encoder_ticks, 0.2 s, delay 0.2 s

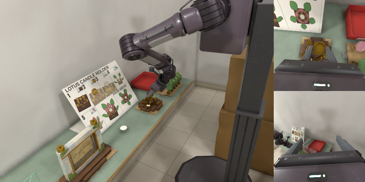R joints 73 127 -117 98 36 65 -86, 311 -530 397, 81 57 -12, 56 -82 -13, 110. L joints 69 22 -121 104 -39 -64 -25, 422 48 86, 61 0 -79, -1 -100 0, 42. Torso joints 880. Base. Camera -143 982 713, 51 -71 -48, -84 -54 -9
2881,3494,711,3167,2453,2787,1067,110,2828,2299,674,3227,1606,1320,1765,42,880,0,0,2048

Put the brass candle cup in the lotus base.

2881,3494,711,3167,2453,2787,1066,110,2840,2305,639,3236,1641,1321,1761,32,880,0,0,2048
